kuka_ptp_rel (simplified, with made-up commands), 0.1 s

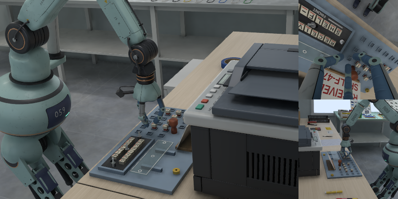R joints 2 34 108 3 32 -96, 452 -13 87, -3 3 -100, -1 100 3, 26, tips 0 -21 146, 19 11 147, -18 10 147. Torso joints 272. Base. Camera 1126 -1231 811, -44 80 -42, 89 44 -9

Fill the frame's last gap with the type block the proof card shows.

PTP_REL {A1 -2.59, A2 0.76, A3 -1.48, A4 -0.65, A5 0.65, A6 3.13}
GRIP(26.4)
